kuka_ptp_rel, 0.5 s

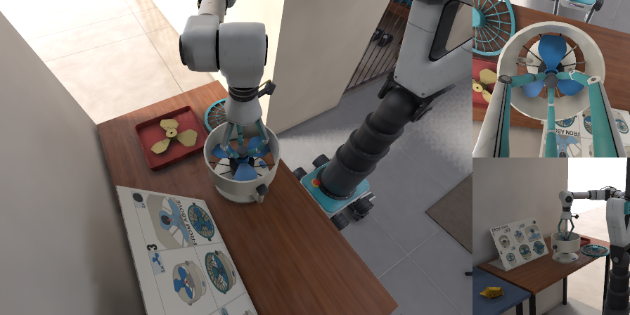R joints 82 42 -83 100 -97 91 167, 498 -120 917, 0 0 -100, 34 94 0, 25, tips 0 -18 199, 16 10 199, -17 10 199. Torso joints 363. Camera 680 168 1414, -26 -47 -84, -86 51 -2

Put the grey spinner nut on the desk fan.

PTP_REL {A1 0.69, A2 -0.05, A3 -0.98, A4 -0.20, A5 0.67, A6 -0.41, A7 -48.05}
GRIP(34.3)
SET_thumb({thumb_x 0.0, thumb_y -10.3, thumb_z 1.3})
SET_index({index_x 12.4, index_y 6.0, index_z 2.4})
SET_middle({middle_x -12.2, middle_y 7.5, middle_z 2.7})
